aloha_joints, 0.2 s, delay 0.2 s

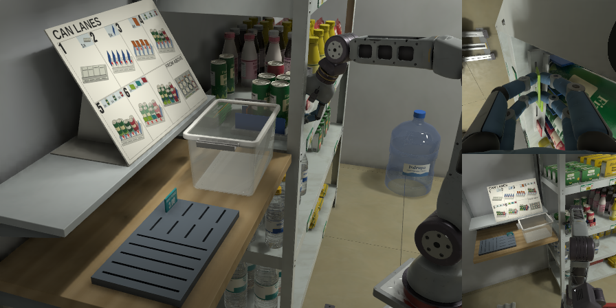R joints 86 -8 105 3 56 -26, 339 -470 64, 8 -46 -88, 46 -77 44, 0, tips 18 -8 146, 18 7 146, -18 7 147, -18 -8 146. Torso joints 65. Base. Camera 1387 407 600, -59 -68 -44, -75 66 -1
[1.505, -0.147, 1.835, 0.059, 0.972, -0.453, 0.00, 0.018, -0.008, 0.146, 0.018, 0.007, 0.146, -0.018, 0.007, 0.147, -0.018, -0.008, 0.146, 0.065, 0.000, 0.000, 0.000]

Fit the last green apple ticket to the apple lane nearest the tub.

[1.499, -0.146, 1.856, 0.057, 0.951, -0.447, 0.00, 0.018, 0.001, 0.142, 0.018, -0.005, 0.141, -0.018, -0.008, 0.140, -0.018, 0.007, 0.139, 0.065, 0.000, 0.000, 0.000]
